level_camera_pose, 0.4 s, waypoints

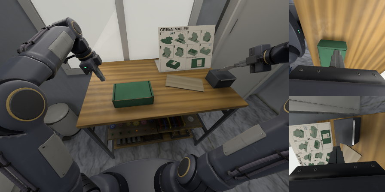R 490 303 493, -11 71 70, 10 71 -70, 0. L -214 339 427, 25 97 3, -13 0 99, 0. Base. Camera 486, 0 74 67, 100 0 0
R622576373489571570510571430000 L447585357525597503487500599000 B500500500

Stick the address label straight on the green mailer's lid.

R585577376489571570511571430000 L446585357526597503487500599000
